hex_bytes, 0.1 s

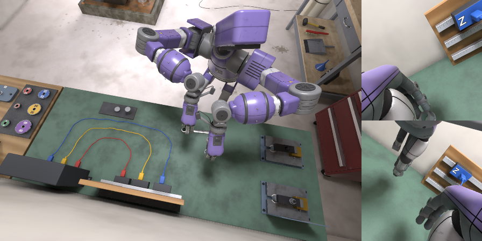R 73 727 300, 0 100 0, -17 0 -99, 48, tips 15 15 124, 24 78 126, 6 78 125, -10 40 66. L 152 725 170, 0 100 0, 0 0 100, 13, tips 15 -32 124, 24 -61 126, 6 -60 125, -10 -42 61. Base. Camera 878, 4 91 40, 100 -4 0

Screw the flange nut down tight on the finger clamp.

80080080080080080080C800800800800800800800800800800800800800800800800800800FFF8018138028008008008008008008008008007AA858843
